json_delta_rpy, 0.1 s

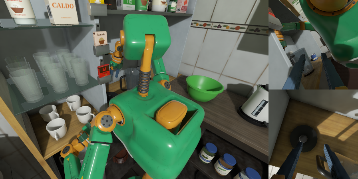R 412 -111 156, 27 4 -96, 20 -98 1, 54. L 171 85 118, 5 -95 30, -89 -18 -42, 40. Camera -206 322 549, 58 -61 -55, -70 -71 4

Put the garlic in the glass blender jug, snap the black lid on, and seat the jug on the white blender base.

{"right": {"position": {"x": -7.6, "y": 12.5, "z": -19.4}, "rotation": {"roll": 0.1, "pitch": -0.9, "yaw": -3.5}}, "left": {"position": {"x": 0.2, "y": 0.3, "z": -0.1}}}
